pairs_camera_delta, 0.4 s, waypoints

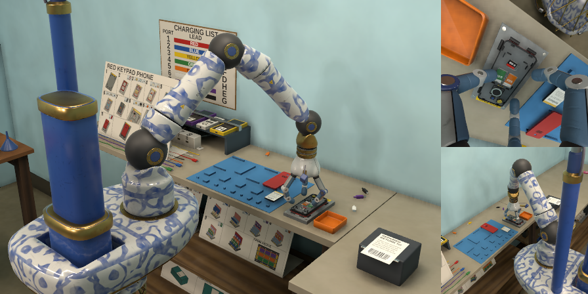R 255 161 1667, 0 92 39, -75 -26 61, 60, tips 0 -38 139, 33 19 140, -33 19 139. Base. Camera 838, 0 -92 -39

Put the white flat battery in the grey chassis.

position x=+0 y=+6 z=+2 grip=+1 thumb thumb_x=+0 thumb_y=+0 thumb_z=+0 index index_x=+0 index_y=+0 index_z=+0 middle middle_x=+0 middle_y=+0 middle_z=+0 | base forward=+0 left=+0 turn_left=+0.0
